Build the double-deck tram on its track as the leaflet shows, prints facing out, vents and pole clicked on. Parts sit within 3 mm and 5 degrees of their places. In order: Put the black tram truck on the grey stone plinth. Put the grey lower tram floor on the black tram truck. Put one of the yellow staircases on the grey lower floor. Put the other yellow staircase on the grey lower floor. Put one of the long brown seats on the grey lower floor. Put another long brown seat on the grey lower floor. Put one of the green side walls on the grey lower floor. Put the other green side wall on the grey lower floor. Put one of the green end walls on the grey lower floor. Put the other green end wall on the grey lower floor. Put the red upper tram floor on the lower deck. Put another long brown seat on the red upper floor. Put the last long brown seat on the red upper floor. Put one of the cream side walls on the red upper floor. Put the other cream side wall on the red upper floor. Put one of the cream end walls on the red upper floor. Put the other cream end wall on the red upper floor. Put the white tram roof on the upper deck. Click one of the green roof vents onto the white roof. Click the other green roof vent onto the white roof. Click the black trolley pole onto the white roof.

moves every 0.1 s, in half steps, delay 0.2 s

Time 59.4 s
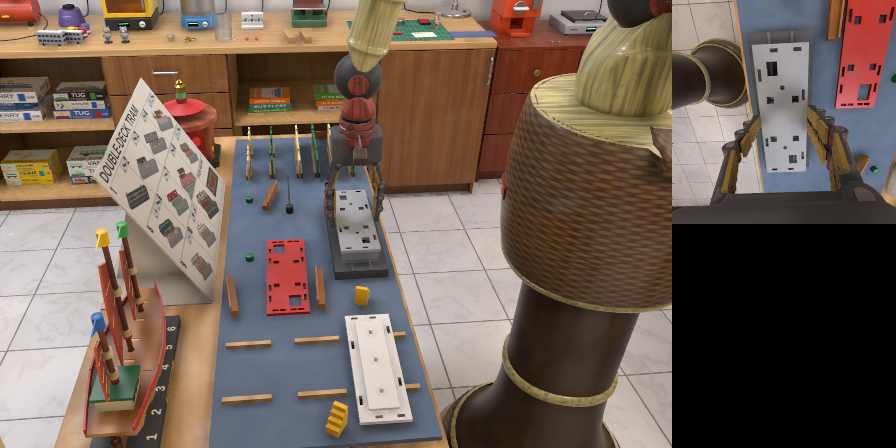C535 R508669495501600500400501492073e545501494

hold
hold
hold
R502496502500500500511
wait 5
R504496500
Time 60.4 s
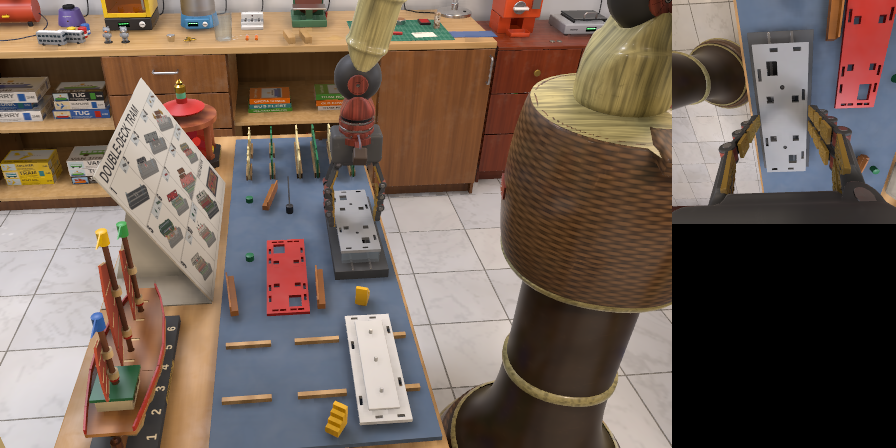C535 R508669495501600500400501492082e545501494

R504486500
R504476500
R504478492500502500500
R505488480500506500460
R502494452500510500460
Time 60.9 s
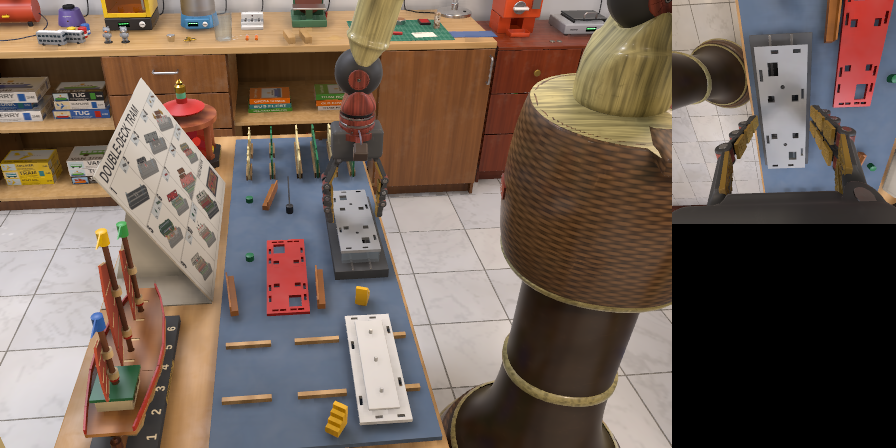C535 R508666495501600500400501492084e546499494

R503496426500516500460
R506496400500520500500
R507496384498524502460
R509496378498526502462
R509496382496526500500
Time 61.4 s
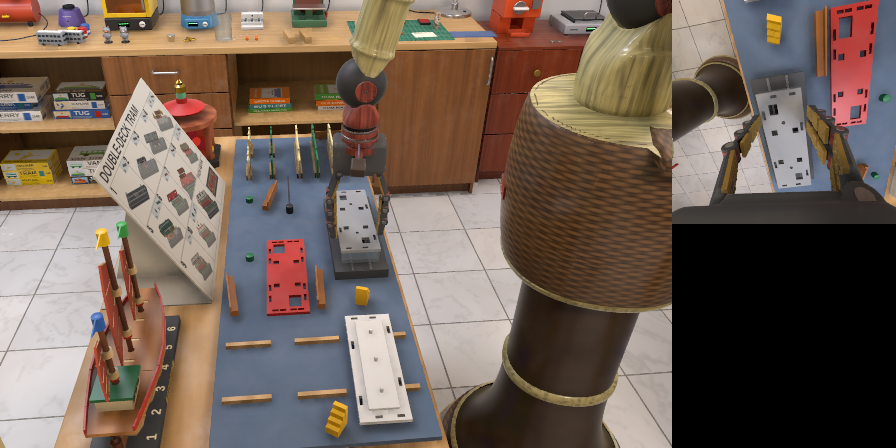C535 R509665476501600501400501506070e547498483

R508498394496522500500
R507500414496518500500
R506506444498512500500
R505508470498508500500
R504506490
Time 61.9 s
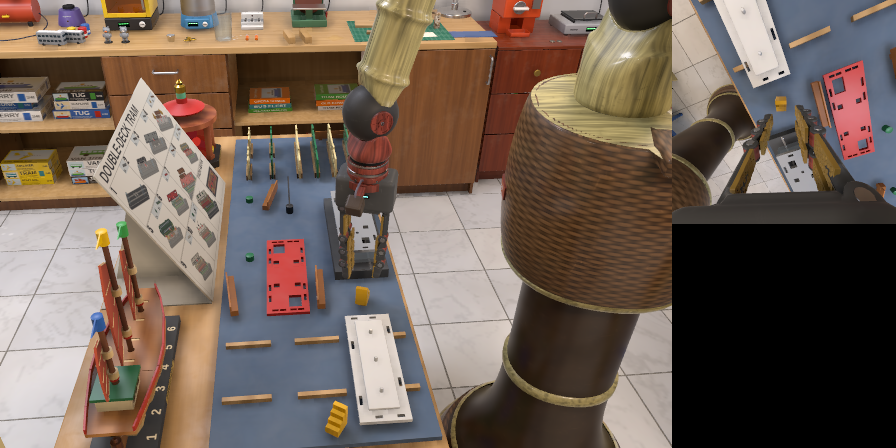C535 R510665448500600500403500525036e549500465

hold
hold
hold
R502506502500498500500
R502518502
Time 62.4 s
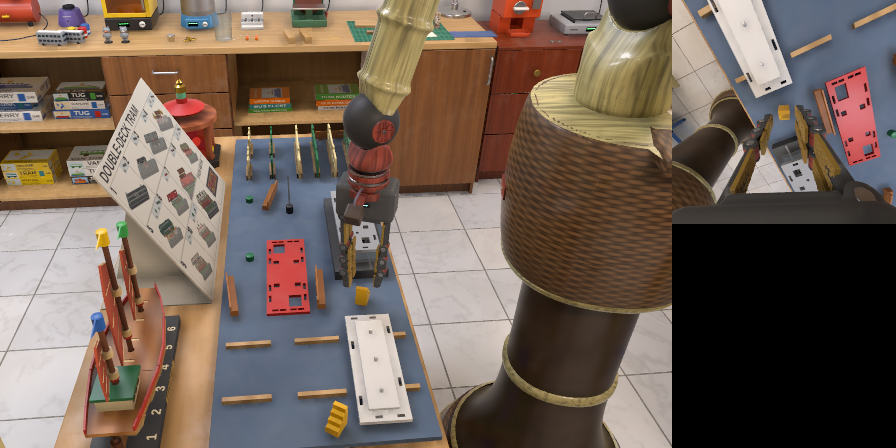C535 R510667446500600500404500528036e549501462

R502534502
R502544502
R504538502
R504522502498500500473
R502506502
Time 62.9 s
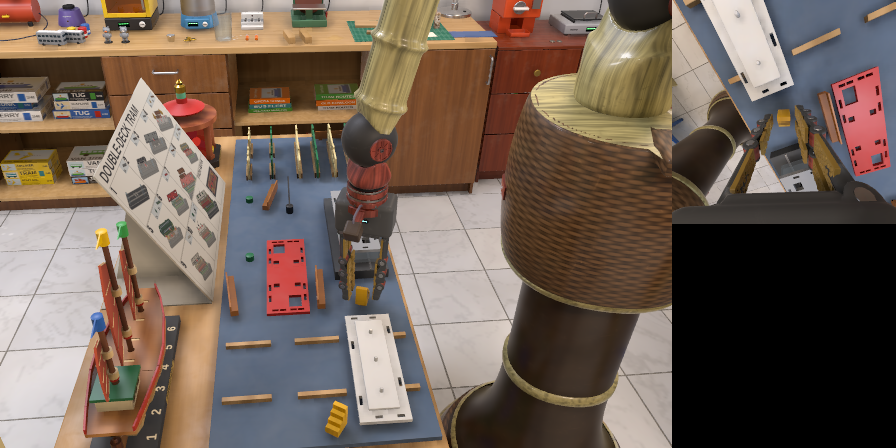C535 R510675446501600500404500527036e546507460

R502502502
hold
hold
hold
hold
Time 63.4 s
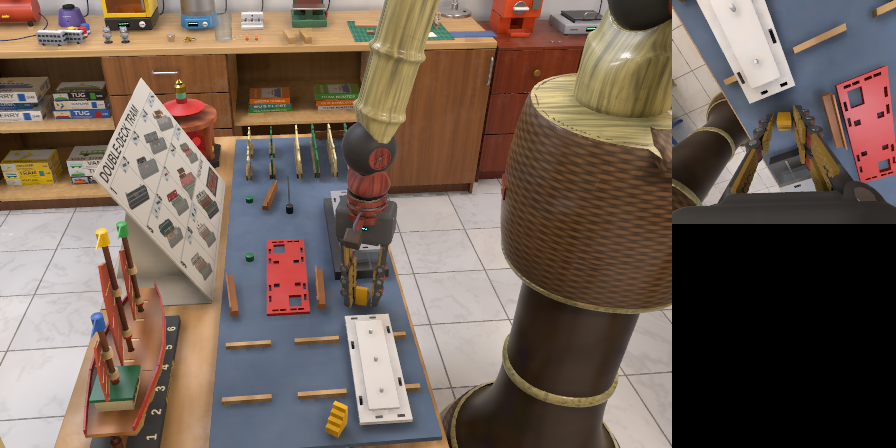C535 R510678446500600499404501527027e544510460

hold
hold
hold
hold
R504480502
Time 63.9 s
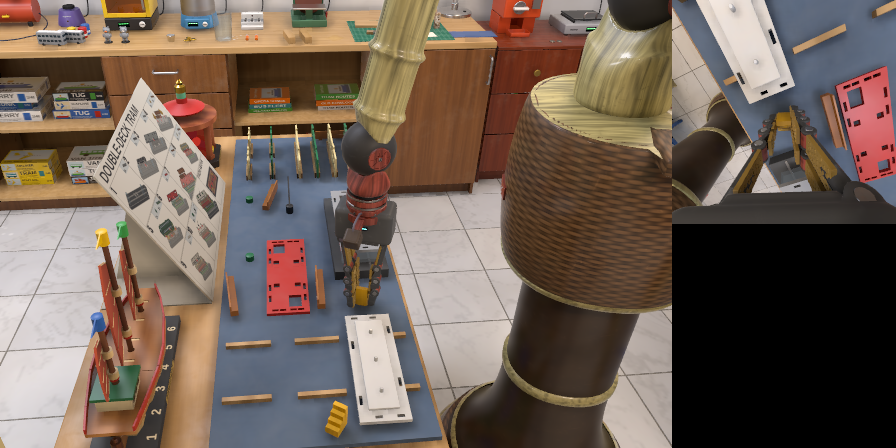C535 R510678446500600499404501527019e544510460

R504460504
R500430512500498502500
R499414526500496500500
R496424554500492500500
R493448586500488498500
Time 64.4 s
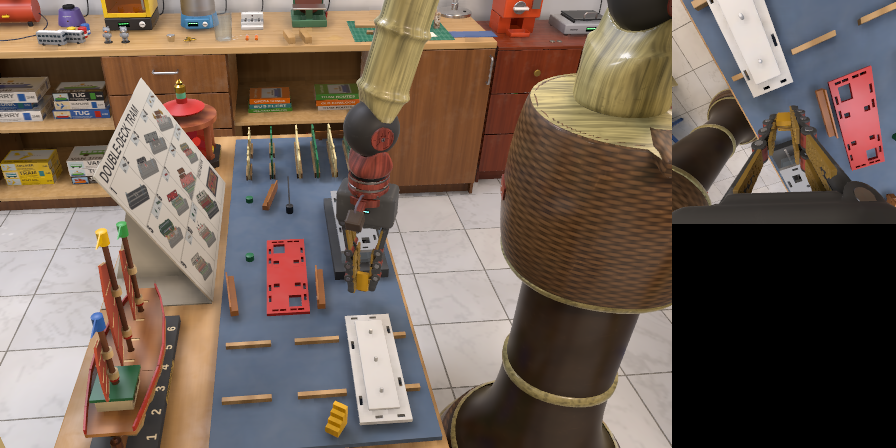C535 R510668447499600499403499526019e548504462

R490474612500484498500
R487490629502482500500
R487498635502480500500
R489498635502480500500
R491500634504480500500
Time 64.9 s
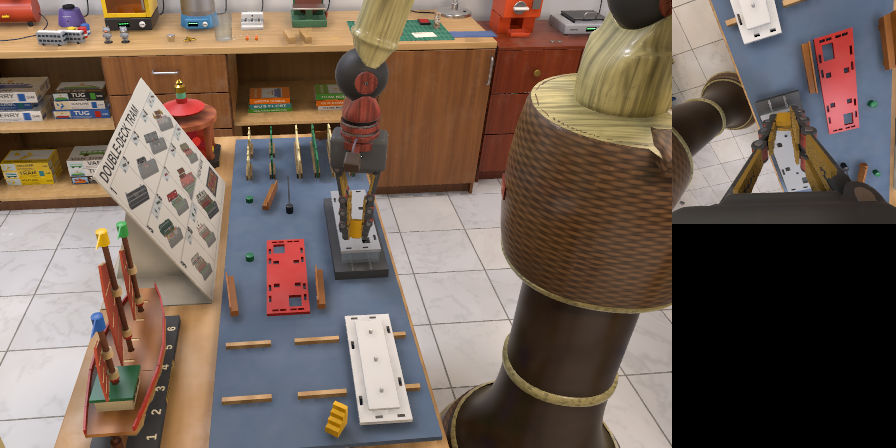C535 R507659470500600498401500515019e551494479

R491500632504482502500
R491498618502482502500
R490498602502484500500
R495498570502490500500
R498498540502494500500
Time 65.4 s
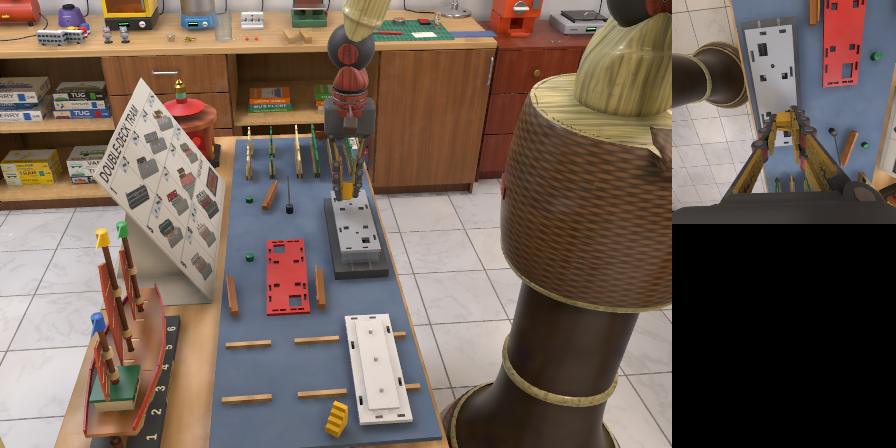C535 R504659506500600498400500496019e549495500

R501500518
R500502506
R502504500
R502502500
hold
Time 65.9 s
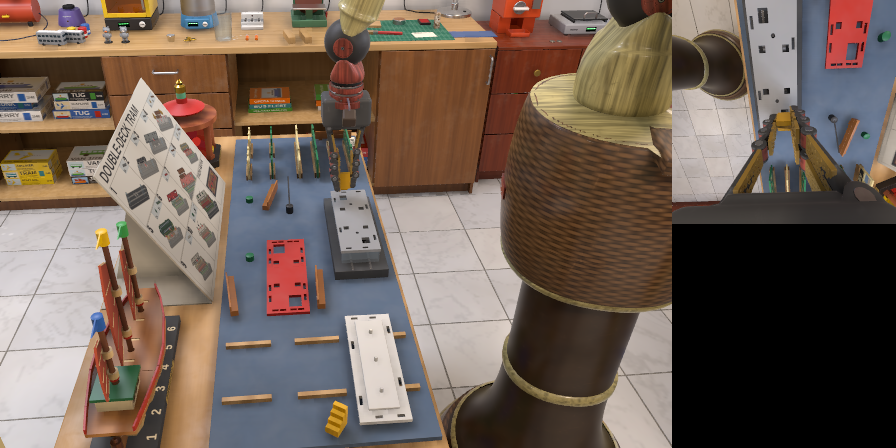C535 R503660514500600499400500492019e549496506

R502498502
hold
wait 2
R502504502
R502512502
R502518502
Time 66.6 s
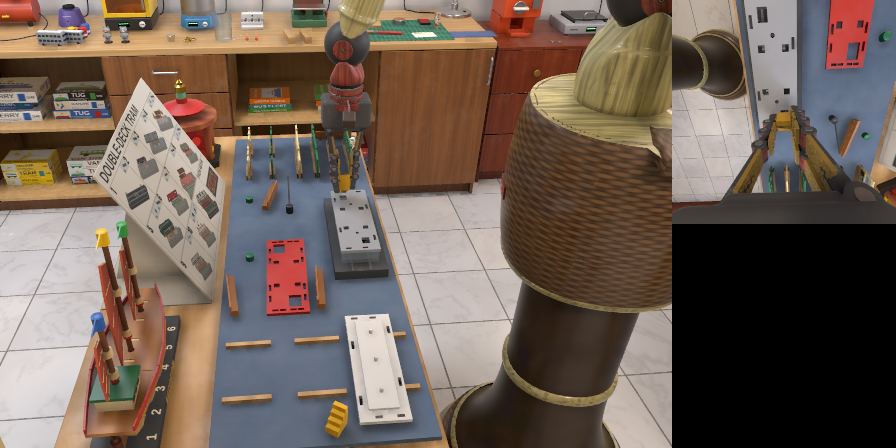C535 R503660514500600499400500492019e548496506

R500518502
R502516502
R502510500
R504508500
R504506502
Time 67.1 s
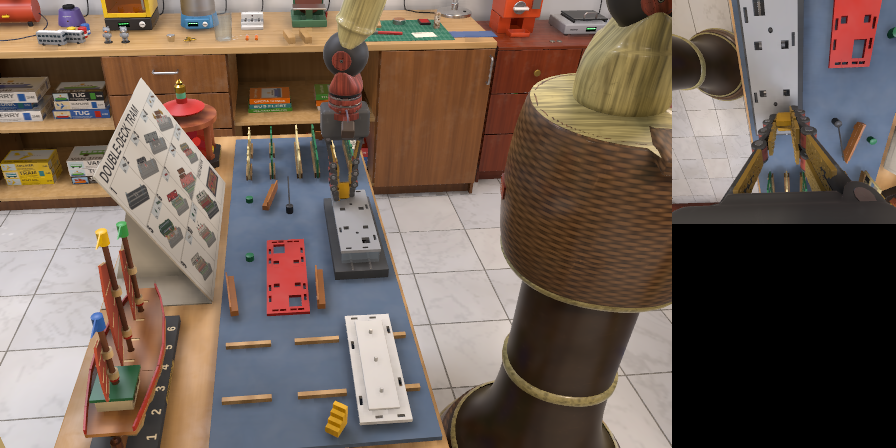C535 R503665514500600499400500492019e546500506

R504504502
hold
hold
R502498502
hold
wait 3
